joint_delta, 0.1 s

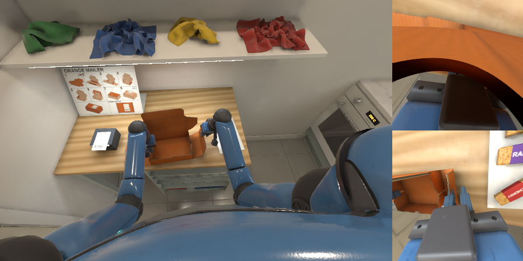R joints -1 6 102 14 -93 4, 518 -154 102, 25 24 -94, 3 -97 -24, 17. L joints -8 13 85 0 -97 5, 513 155 46, 1 0 -100, -4 -100 0, 3. Torso joints 823. Base. Camera 91 -17 854, 52 -11 -85, -21 -98 0

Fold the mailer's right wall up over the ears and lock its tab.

R387463558355589598533 L500503473501515500497 T499 B500500500
